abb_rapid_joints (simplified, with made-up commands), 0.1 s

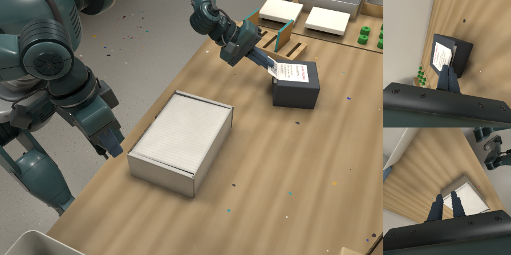R joints 134 49 -118 106 -61 76 -17, 450 -198 201, 14 19 -97, -91 40 -6, 20. L joints 110 55 -121 118 36 -73 10, 556 300 96, 76 31 -57, -53 -21 -82, 0. Torso joints 295. Base. Camera 776 -486 660, -35 61 -71, 87 50 0
T_ROB_R: MoveAbsJ [134.2,49.5,-118.1,105.6,-61.0,76.4,-17.4], v10, fine, tool0;
T_ROB_R: g_MoveTo 19.5;
T_ROB_L: MoveAbsJ [110.2,54.6,-121.1,117.8,35.8,-73.1,10.2], v10, fine, tool0;
T_ROB_L: g_MoveTo 0.2;
Set_torso [294.7];
Set_base [0.0,0.0,0.0];

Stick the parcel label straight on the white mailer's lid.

T_ROB_L: MoveAbsJ [110.8,54.7,-120.8,117.7,36.8,-73.1,9.3], v30, fine, tool0;
T_ROB_L: g_MoveTo 0.3;
Set_base [0.0,-0.1,0.0];
